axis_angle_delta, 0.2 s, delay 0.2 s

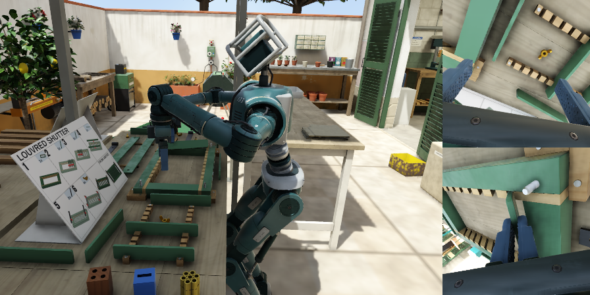R 441 -138 70, -10 65 -76, 1 -76 -65, 7. L 375 383 186, 0 0 -100, -27 96 0, 110. Base. Camera 172 1317 569, 2 -94 -34, -100 -3 3

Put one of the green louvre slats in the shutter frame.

right position: -0.2 1.1 -1.2; rotation: -0.07 -0.75 -0.65 4.8; gripper: 0.0
left position: 0.0 0.0 0.0
